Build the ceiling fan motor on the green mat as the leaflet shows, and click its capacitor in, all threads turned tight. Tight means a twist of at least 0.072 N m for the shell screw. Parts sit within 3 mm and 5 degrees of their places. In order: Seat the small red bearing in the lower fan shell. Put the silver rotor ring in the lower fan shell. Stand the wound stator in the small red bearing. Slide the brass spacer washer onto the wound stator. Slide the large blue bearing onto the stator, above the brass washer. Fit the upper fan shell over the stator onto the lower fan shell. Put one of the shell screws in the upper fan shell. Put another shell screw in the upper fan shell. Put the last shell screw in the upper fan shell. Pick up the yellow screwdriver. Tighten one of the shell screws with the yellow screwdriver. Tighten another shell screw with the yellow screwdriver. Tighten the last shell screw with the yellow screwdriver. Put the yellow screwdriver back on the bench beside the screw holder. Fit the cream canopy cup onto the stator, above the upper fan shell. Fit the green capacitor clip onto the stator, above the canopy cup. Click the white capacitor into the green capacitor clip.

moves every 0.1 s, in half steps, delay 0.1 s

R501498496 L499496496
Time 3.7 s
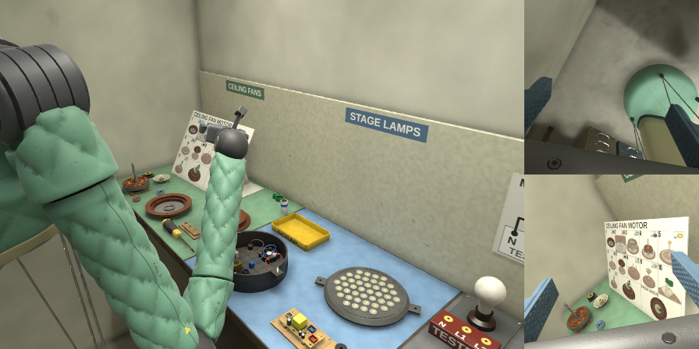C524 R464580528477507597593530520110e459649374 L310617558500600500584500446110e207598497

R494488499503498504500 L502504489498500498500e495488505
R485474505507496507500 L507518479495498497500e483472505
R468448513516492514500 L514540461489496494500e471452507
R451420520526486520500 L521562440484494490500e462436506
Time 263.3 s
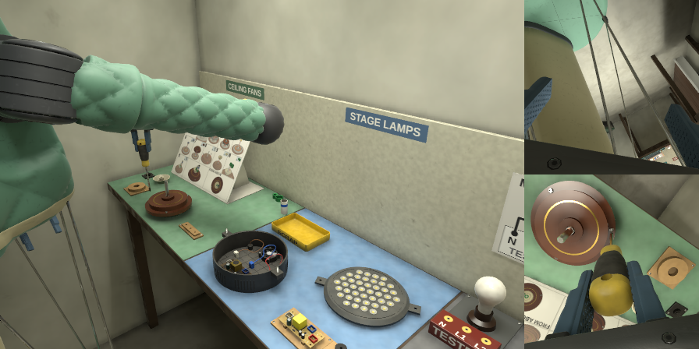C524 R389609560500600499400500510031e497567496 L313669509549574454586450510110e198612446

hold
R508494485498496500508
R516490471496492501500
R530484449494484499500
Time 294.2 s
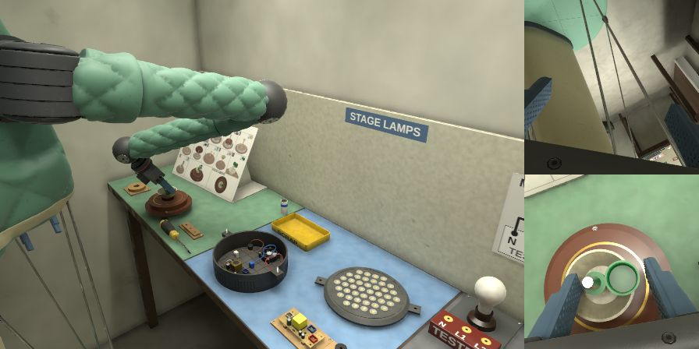C524 R411643551545582534561499421061e499553499 L313669509549574454586450510110e198612446

R502448498e505466505
R502442498
R499444496
R502458498
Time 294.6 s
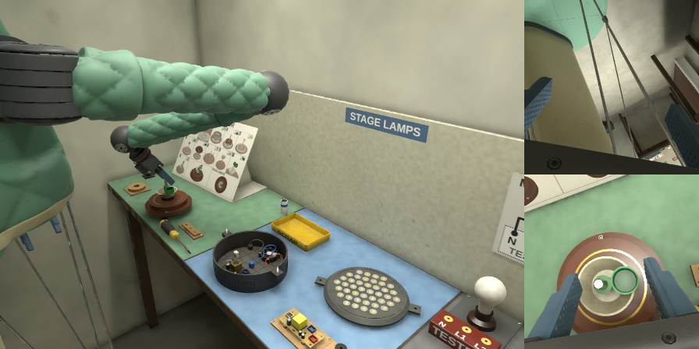C524 R411632551545582535561499421061e500547500 L313669510549574454586450510110e198612446

R501474496
R502486498
hold
hold
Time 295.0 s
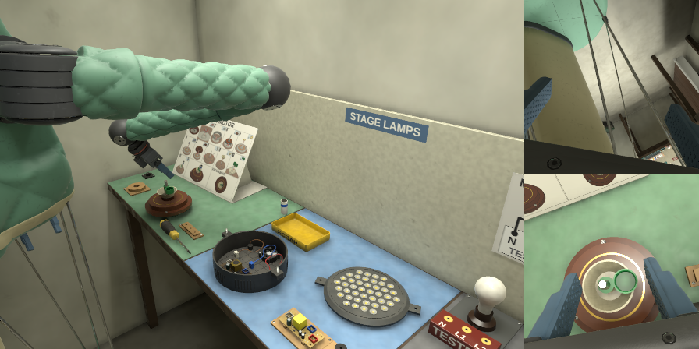C524 R411628551545582534561499421061e501544500 L313669509549574454586450510110e198612446

hold
R514500496500500500486
R529504493498500502500
R557508491499500504500
R581512489497498505500
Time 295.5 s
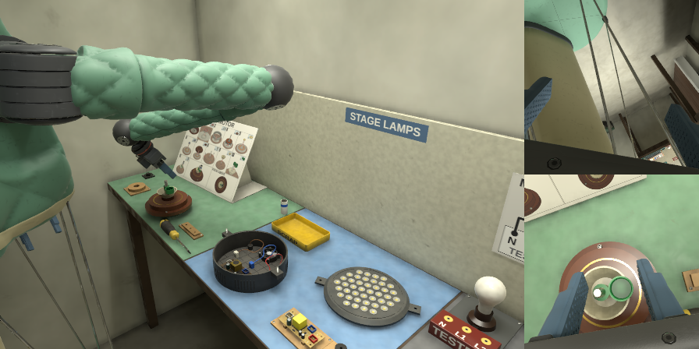C524 R415629550545583534561499421047e503543497 L313669510549574454586450510110e198612446

R595514487497498505500
R599514486497498507500
R603512485495498507500e559474412
R601508488495498507500
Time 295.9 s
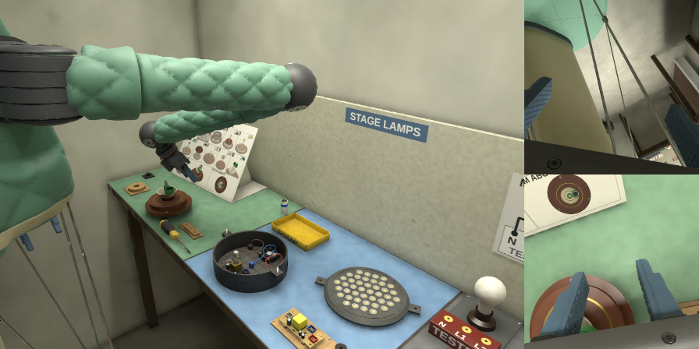C524 R435632548541585532562500422047e516540481 L313669509549574454586450510110e198612446

R603506487495500507500
R603508485495500507500
R605504485497498505500
R603502485497498505500e532478420
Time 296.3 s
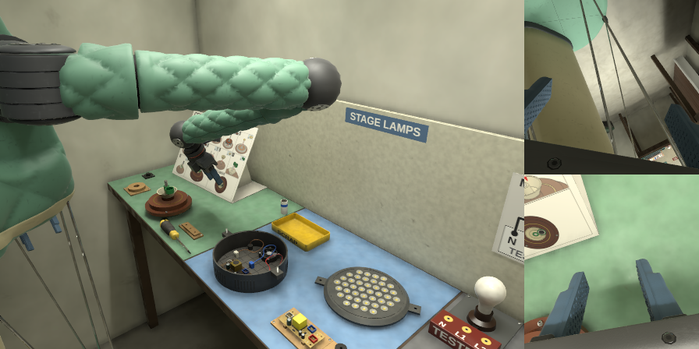C524 R457634546536589529563500422047e527535462 L313669509549574454586450510110e198612446

R605504487495500507500e526478425
R601508488495500507500e523480429
R599512488497498505500
R599516486497498505500
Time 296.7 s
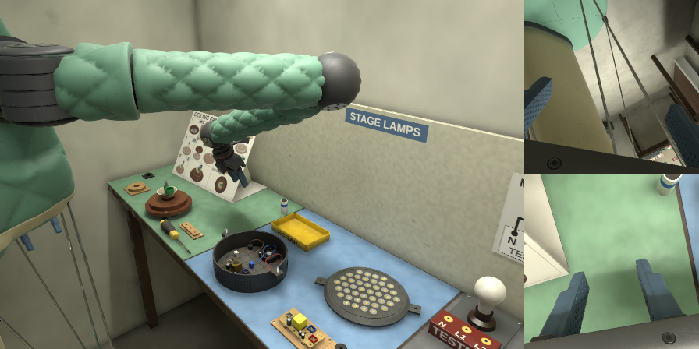C524 R478636544532591526564500423047e533531445 L313669509549574454586450510110e198612446

R599522486495498505500
R597526488495500505500
R593528489497500505500
R585528488497500505500e504498475
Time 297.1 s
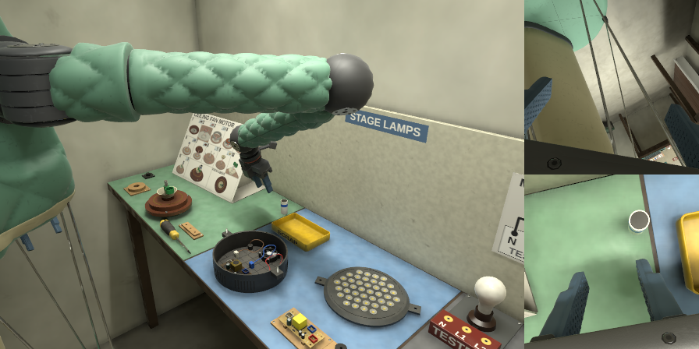C524 R500641542528593523564500423047e536530433 L313669509549574454586450510110e198612446

R561520490499498504500e502498486
R538510494498498502500
R515504495
hold
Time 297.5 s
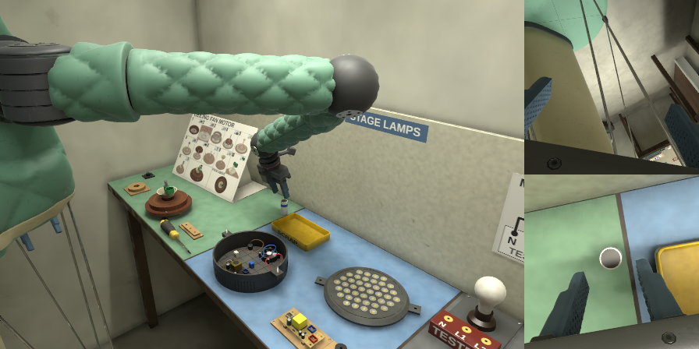C524 R511645541526594522565500424047e537530427 L313669509549574454586450510110e198612446

R498496500
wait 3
R496496499
R494496501
hold
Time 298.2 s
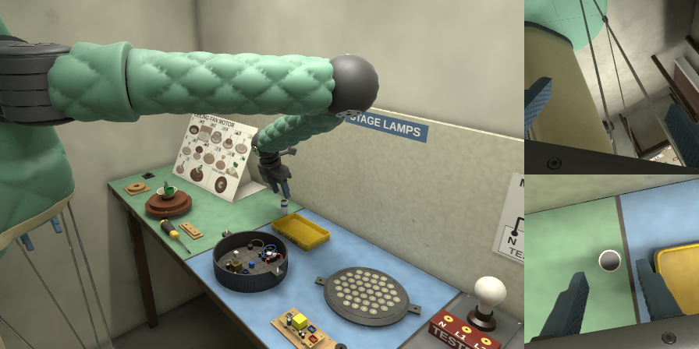C524 R512645541526594522565500424047e537530427 L313669509549574454586450510110e198612446

hold
hold
R500500498
R500506500
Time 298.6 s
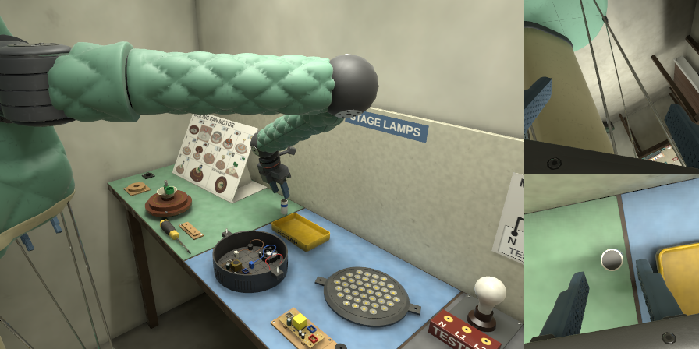C524 R511645541526594522565500424047e537530428 L313669509549574454586450510110e198612446

R502514502
R503522504
R505526503
R505526503
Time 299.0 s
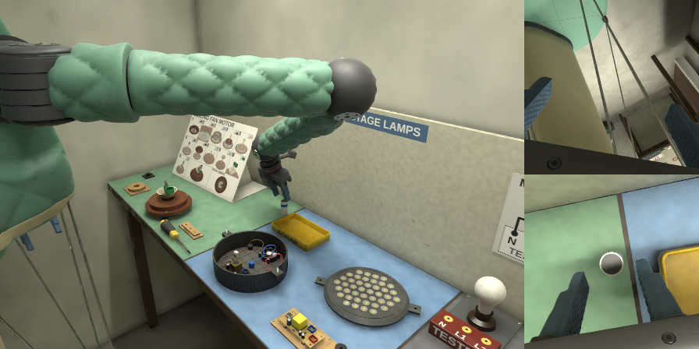C524 R512650542526594522565500424047e537531429 L313669509549574454586450510110e198612446

R505526503
R503524504
R505522503
R503522504
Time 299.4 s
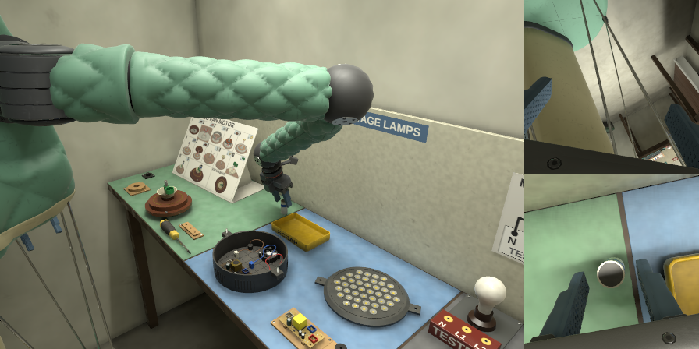C524 R513656543526594522565500424047e536535431 L313669509549574454586450510110e198612446

R502518502
R500510502
R500502500
hold
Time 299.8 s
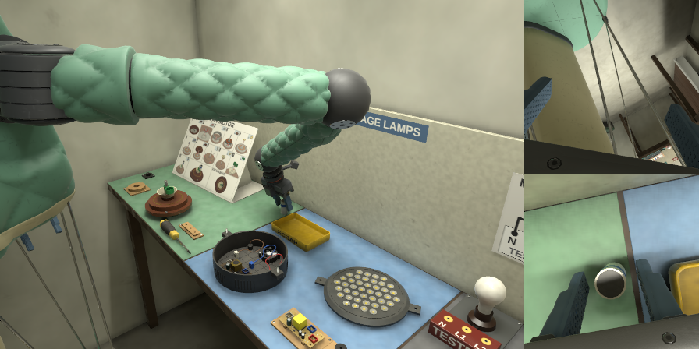C524 R514659544526594522565500424047e535537433 L313669509549574454586450510110e198612446

R500496498500502500460
R498496498500502500460
R498496498500500500460
hold
R498496498500500500474
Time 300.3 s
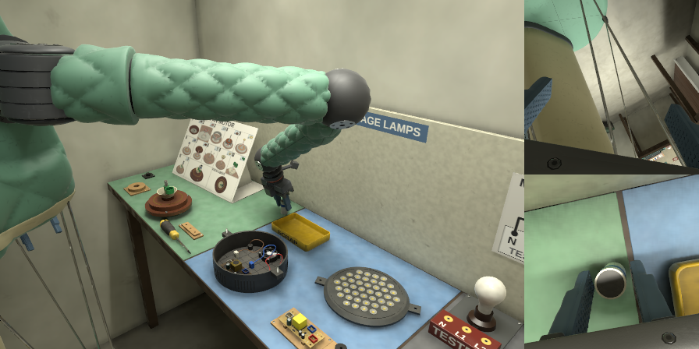C524 R514659544526594522565500424026e535537433 L313669509549574454586450510110e198612446

hold
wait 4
R500490498
R498478498
R484460501500496500500e502482500
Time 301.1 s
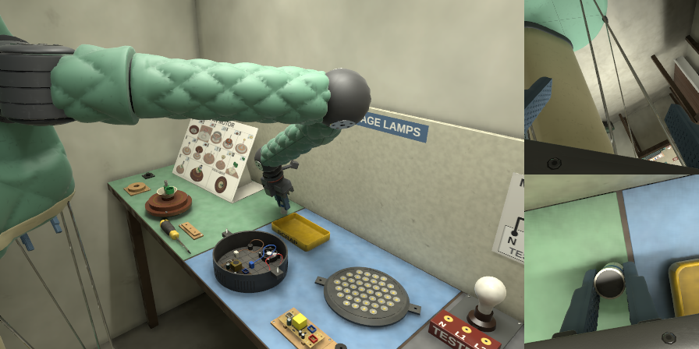C524 R514659543526594522565500424024e535537433 L313669509549574454586450510110e198612446

R466446501500490500500e502474502
R440442504500482500500e501476506
R418444505500476500500e499476516
R402454506500472500500
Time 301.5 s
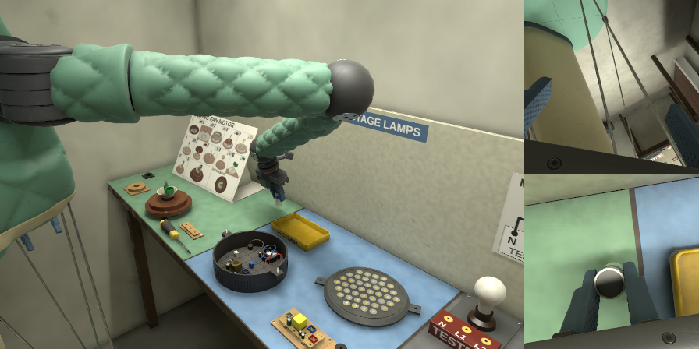C524 R507649544524594524570500429024e536532431 L313669509549574454586450510110e198612446

R398464506500472500500
R391474505500470500500
R389478506500468500500
R388480506500468500500e488496553
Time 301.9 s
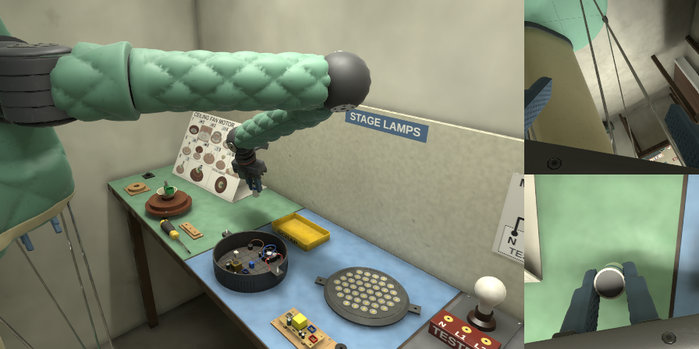C524 R486642545519594528583500445024e535529437 L313669509549574454586450510110e198612446

R386480506500466500500e486490561
R389480506500468500500
R389482504500468500500
R387480504500468500500
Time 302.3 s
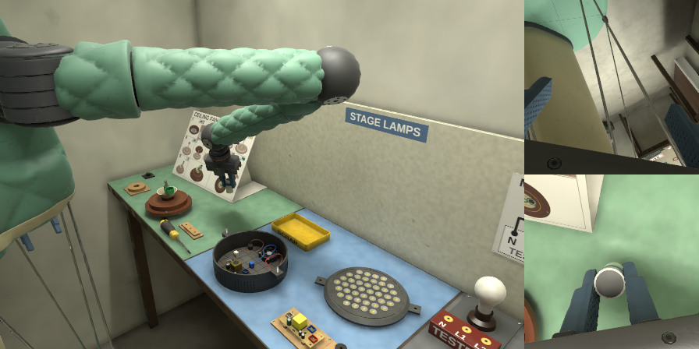C524 R463638546512594532594499466024e533528448 L313669509549574454586450510110e198612446

R387482504498468500500
R387482502498468502500
R389482504500468502500
R387480502500466502500e462494579
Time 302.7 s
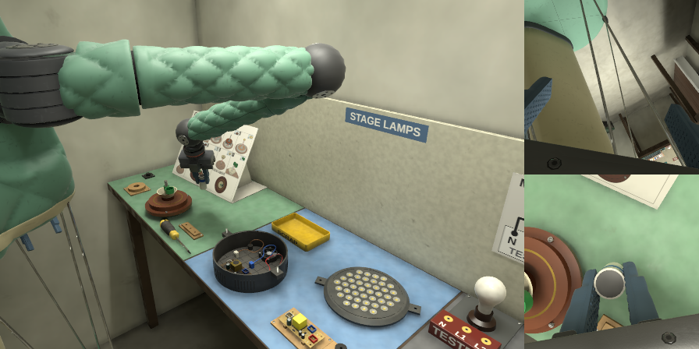C524 R439635548504594533599499489024e527527462 L313669509549574454586450510110e198612446

R393478503500468500500e460488579
R403482501500472500500e459494573
R425492502500478500500e468500556
R457504499e481506533
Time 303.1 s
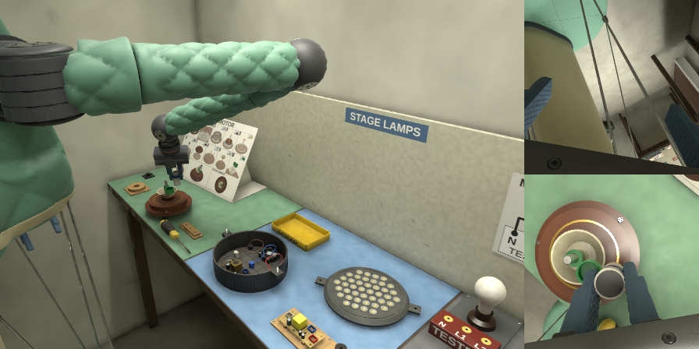C524 R417631548497594533599499511024e520526478 L313669510549574454586450510110e198612446

R486508498502496502500
R499506496
hold
hold
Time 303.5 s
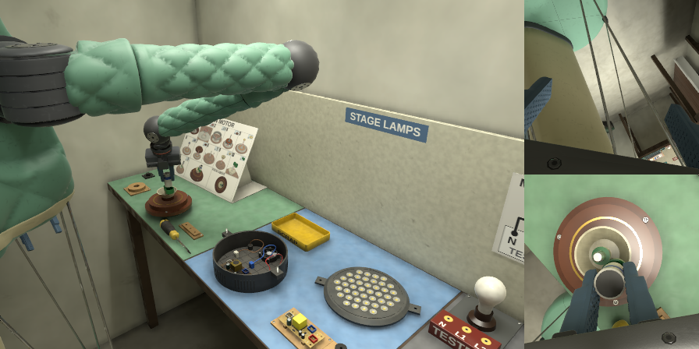C524 R411633549494594534599500517024e517527481 L313669510549574454586450510110e198612446

hold
hold
hold
R503498495
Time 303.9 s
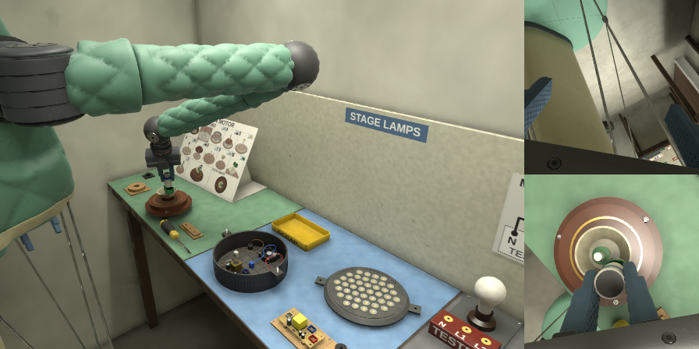C524 R411633549494594534599500517024e517527482 L313669509549574454586450510110e198612446

hold
hold
hold
R502498498
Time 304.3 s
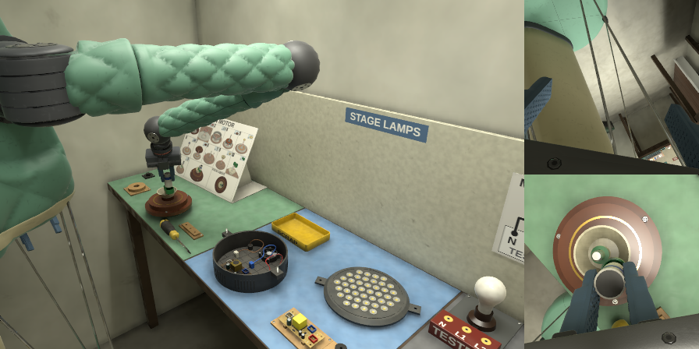C524 R411633548494594534599500517024e517527481 L313669509549574454586450510110e198612446

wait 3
R502500498
R502502498
R502504498502500502500
R499506496
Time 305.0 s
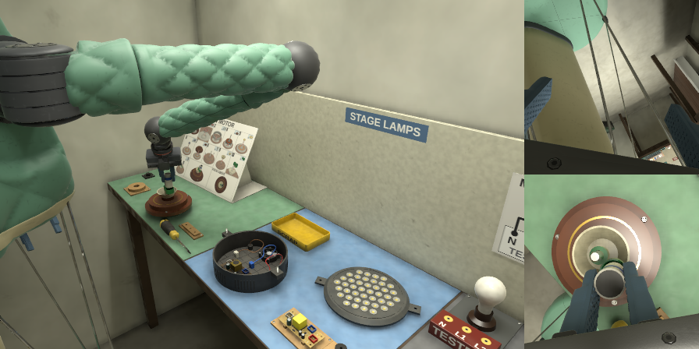C524 R412633549494594534599500517024e517528481 L313669509549574454586450510110e198612446

R501508496502500502500
R502510498505500503500
R502512498505500503500
R501516496505500503500
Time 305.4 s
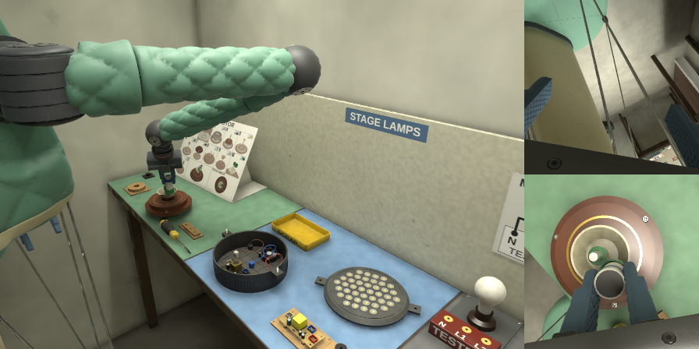C524 R412635549493593535599501517024e518530480 L313669510549574454586450510110e198612446

R501518496
R501520496
R502520498500500500500
R502518498
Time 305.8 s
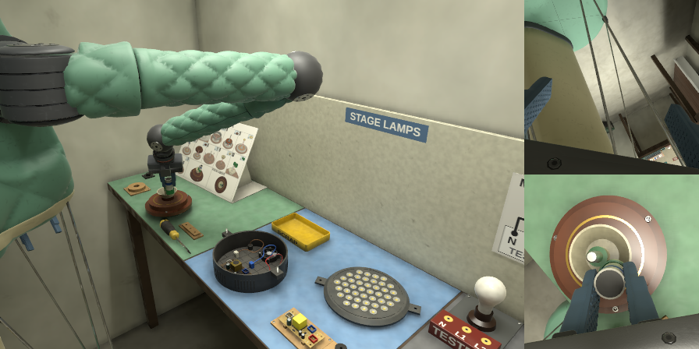C524 R411638548491592538599503517024e519534478 L313669509549574454586450510110e198612446

hold
R502518498
hold
hold
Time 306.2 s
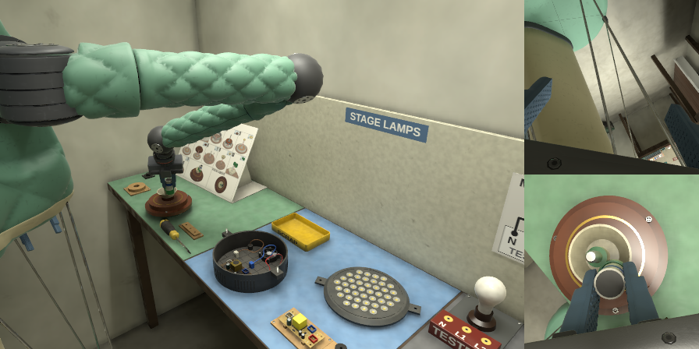C524 R411638548490592539598503517024e519534477 L313669509549574454586450510110e198612446

R502514498
R502510498
R501506496498500498500
R501502496498500498514
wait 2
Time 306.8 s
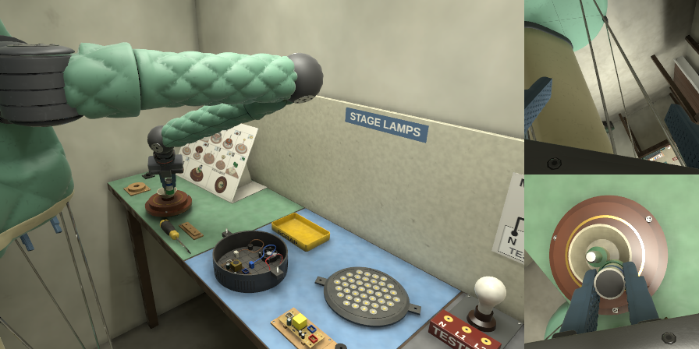C524 R411638548490592538598503517024e519534478 L313669510549574454586450510110e198612446

hold
R501494496
R501484496
R500472498500500500512
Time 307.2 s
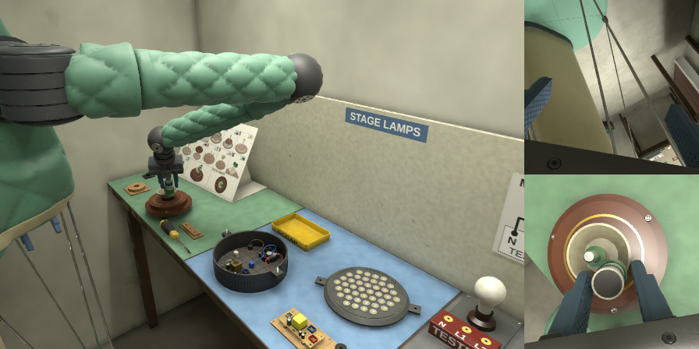C524 R412639548491592538598503517038e519534478 L313669510549574454586450510110e198612446

R500452498
R500438498
R502446498
R502466498
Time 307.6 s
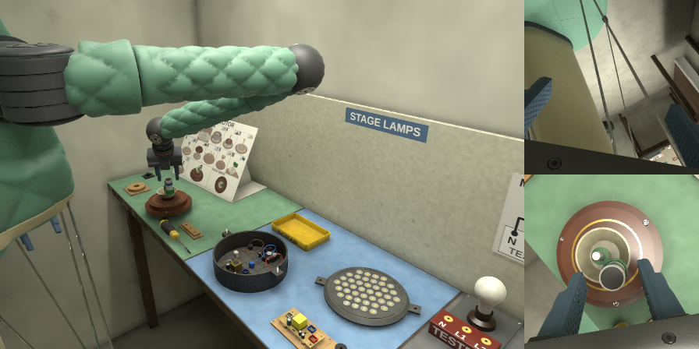C524 R412630548491592538599503517050e520528477 L313669510549574454586450510110e198612446

R501484496
R500492498
hold
hold
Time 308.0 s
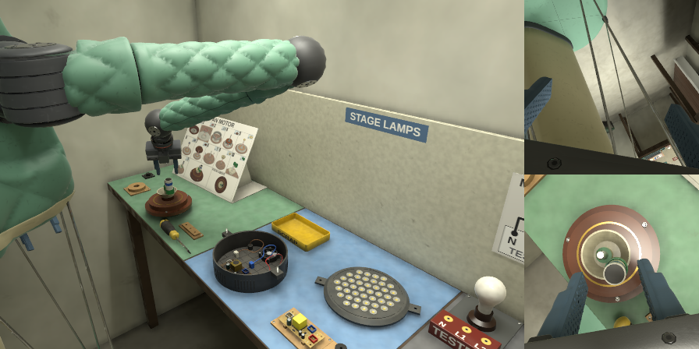C524 R412625548491592538598503517050e520525477 L313669509549574454586450510110e198612446

R503490491502500500530
R503480483
R508464472500500500500
R508452462
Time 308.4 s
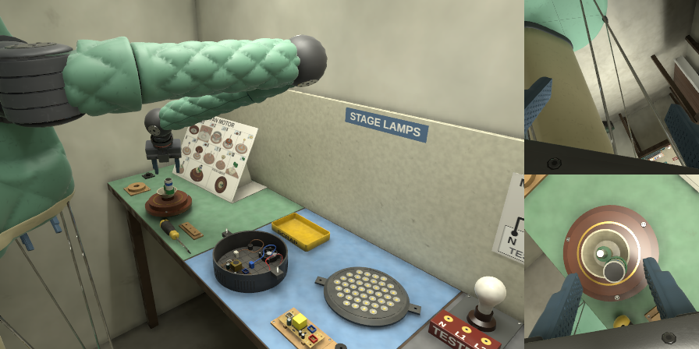C524 R412624547491592538599502517071e521524475 L313669510549574454586450510110e198612446

R511442456
R509438454
R509444458
R508454464
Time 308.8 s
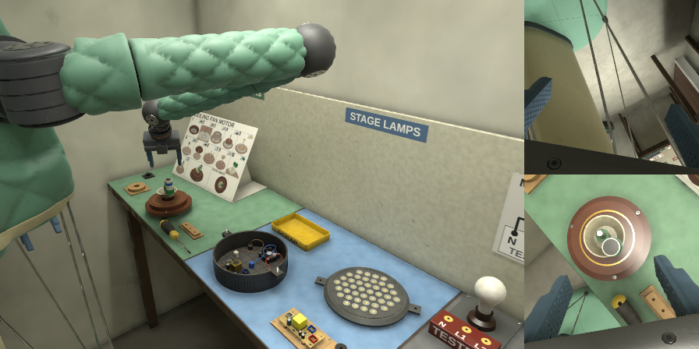C524 R414613539491592538598503517080e525516468 L313669509549574454586450510110e198612446

R506470477
R502480486
R501490492
hold
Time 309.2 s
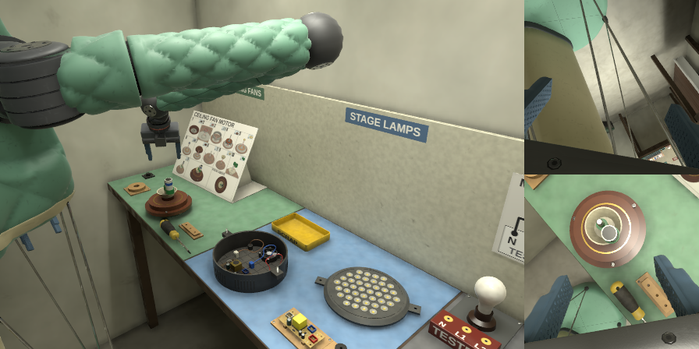C524 R415606534491592538598503517080e526512463 L313669509549574454586450510110e198612446

hold
hold
hold
hold
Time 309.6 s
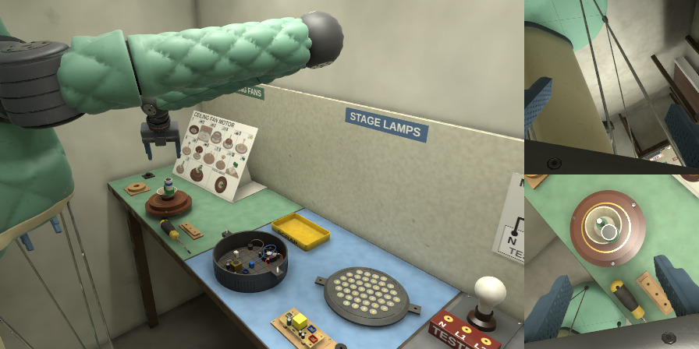C524 R415606534491592538598503517080e527512463 L313669510549574454586450510110e198612446

hold
hold
hold
hold
